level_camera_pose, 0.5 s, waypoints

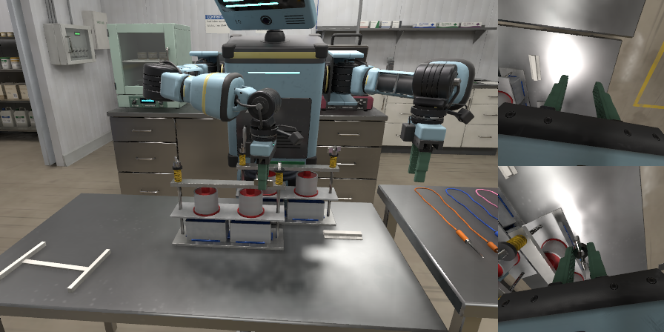R 37 343 788, 0 100 0, -22 0 -98, 21. L 389 281 704, 0 100 0, -19 0 -98, 42. Base. Camera 587, 0 35 94, 100 0 0
R509586447500600500478500402021 L597570426500600500481500402042 B500500500

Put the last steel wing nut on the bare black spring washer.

R519573467500600500481500402000
